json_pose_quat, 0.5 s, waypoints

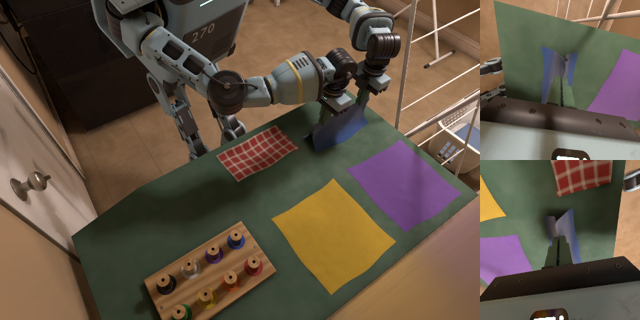R 523 67 909, 1 0 -100, -98 21 -1, 2. L 558 234 903, 1 0 -100, 97 -23 1, 2. Base. Camera 807 -610 1645, -40 42 -81, 72 70 0
{"right": {"position": [0.523, 0.067, 0.909], "rotation": [0.004, -0.630, 0.777, -0.002], "gripper": 0.002}, "left": {"position": [0.558, 0.234, 0.903], "rotation": [0.003, 0.786, 0.619, 0.002], "gripper": 0.002}, "base": [0.000, 0.000, 0.000]}

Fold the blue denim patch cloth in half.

{"right": {"position": [0.540, 0.048, 0.941], "rotation": [0.003, -0.630, 0.777, -0.002], "gripper": 0.001}, "left": {"position": [0.575, 0.212, 0.940], "rotation": [0.002, 0.785, 0.619, 0.001], "gripper": 0.001}}
